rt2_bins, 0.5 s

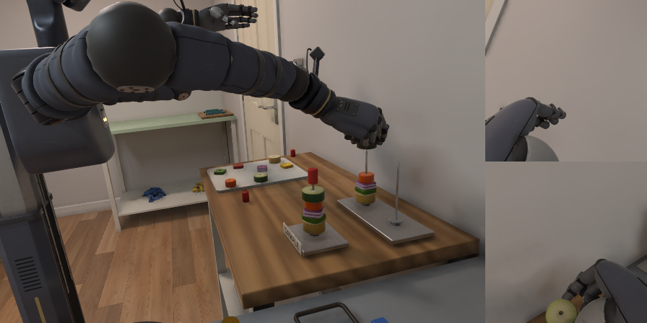R 659 -380 165, 54 37 -76, 57 -82 2, 23, tips 15 20 124, 15 69 125, 6 45 63, -10 42 56, -22 42 51. L 552 16 476, 67 -67 -31, -74 -57 -36, 96, tips 15 12 123, 21 -106 124, 4 -106 125, -13 -107 122, -28 -104 102. Camera 207 -906 324, 30 91 -28, 94 -33 -9

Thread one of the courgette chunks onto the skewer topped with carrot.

0 129 128 122 128 128 128 235 128 128 128 128 128 128 128 128 128 128 128 128 128 128 128 128 128 128 128 128 128 0 128 128 128 128 128 128 128 128 128 128 128 128 128 128 128
